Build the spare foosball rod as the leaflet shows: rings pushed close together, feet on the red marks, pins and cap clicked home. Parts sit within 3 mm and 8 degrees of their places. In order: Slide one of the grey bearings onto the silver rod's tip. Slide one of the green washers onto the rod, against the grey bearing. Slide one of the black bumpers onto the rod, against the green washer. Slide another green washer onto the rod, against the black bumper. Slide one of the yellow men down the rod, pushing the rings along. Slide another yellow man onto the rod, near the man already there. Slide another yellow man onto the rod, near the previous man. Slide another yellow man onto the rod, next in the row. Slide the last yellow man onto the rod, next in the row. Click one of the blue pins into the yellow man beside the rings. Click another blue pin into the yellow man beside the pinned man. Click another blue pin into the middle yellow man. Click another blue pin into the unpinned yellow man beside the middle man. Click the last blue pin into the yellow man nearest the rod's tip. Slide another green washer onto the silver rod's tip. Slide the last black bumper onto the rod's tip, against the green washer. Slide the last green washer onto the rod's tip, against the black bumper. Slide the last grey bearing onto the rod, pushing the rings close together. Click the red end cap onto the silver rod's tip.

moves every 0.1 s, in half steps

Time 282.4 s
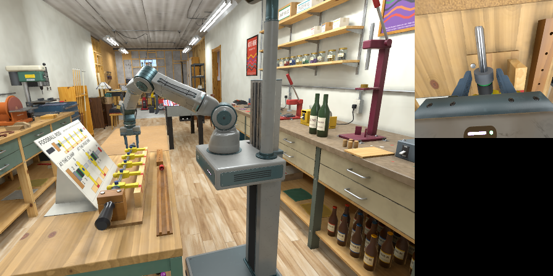C514 R385596585501600500598500519050e431497522

R500476500
R503454496500500500491e509478487
R515438487e517462475
R530436471
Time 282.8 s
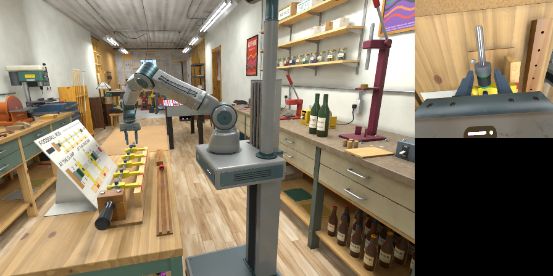C514 R386589584500600500598500519041e433492520

R548448453
R564468437
R571490429
R576504426
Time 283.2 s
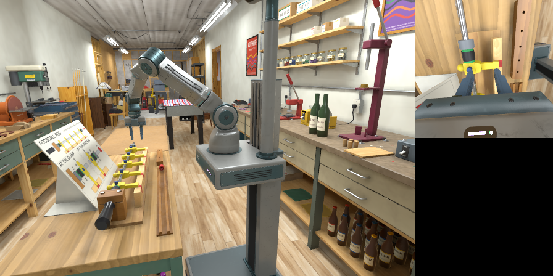C514 R399580571500600500598500519041e443478509

R578510426
R576510426e549458451
R576512426e548462453
R576514426
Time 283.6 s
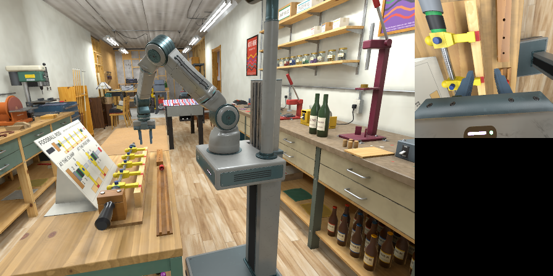C514 R416582555500600500598500519041e454468499

R576518427500500500500
R573524431
R564540435
R554554446500500498500
